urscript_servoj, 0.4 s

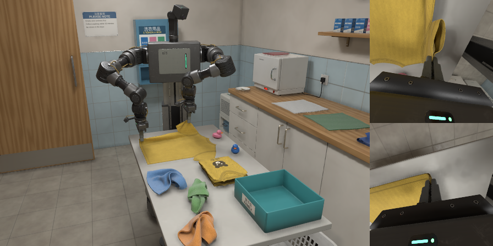R joints 84 26 -120 98 -61 -4 57, 459 -227 841, -10 -2 -99, -97 -24 10, 3. L joints 87 8 -113 121 -67 -10 123, 340 75 906, -9 -3 -100, -97 -23 10, 3. Torso joints 816. Base. Camera 2124 -52 1533, -94 5 -34, 6 100 -2
servoj([1.4729, 0.4618, -2.1015, 1.7118, -1.0630, -0.0740, 0.9942]) # right
rq_move(248) # right
servoj([1.5204, 0.1463, -1.9783, 2.1116, -1.1738, -0.1734, 2.1551]) # left
rq_move(249) # left
set_torso([0.816])
set_base([0.000, 0.000, 0.0000])

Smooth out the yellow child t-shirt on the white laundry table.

servoj([1.4835, 0.4044, -2.0989, 1.5941, -1.1038, 0.0348, 0.9505]) # right
rq_move(255) # right
servoj([1.5753, 0.2312, -1.9611, 1.9333, -1.1484, 0.0114, 1.9086]) # left
rq_move(255) # left
set_torso([0.818])
set_base([0.000, 0.000, 0.0004])
